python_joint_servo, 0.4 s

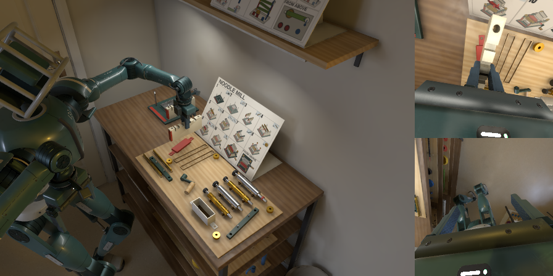R joints 129 70 -90 129 -55 109 -100, 282 -265 1114, -1 0 -100, -26 -97 0, 110. L joints 81 69 -79 99 -93 92 74, 450 381 927, 0 0 -100, 71 -71 0, 18. Torso joints 363. Base. Camera 719 -758 1854, -11 75 -65, 99 14 0
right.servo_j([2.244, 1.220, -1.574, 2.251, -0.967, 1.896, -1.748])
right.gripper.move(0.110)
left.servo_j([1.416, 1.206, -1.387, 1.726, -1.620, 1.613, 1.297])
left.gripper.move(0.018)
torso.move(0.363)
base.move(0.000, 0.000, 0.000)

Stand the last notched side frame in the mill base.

right.servo_j([2.244, 1.222, -1.574, 2.253, -0.967, 1.896, -1.749])
left.servo_j([1.425, 1.424, -1.338, 1.728, -1.579, 1.658, 1.084])
left.gripper.move(0.000)
